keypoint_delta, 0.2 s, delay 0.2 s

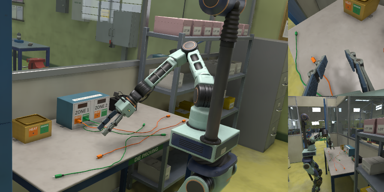R -138 598 1480, -63 72 -30, -44 -1 90, 60. Base. Camera 1515, 3 27 96, 99 -11 0

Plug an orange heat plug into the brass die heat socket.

R509502457548503474510503448
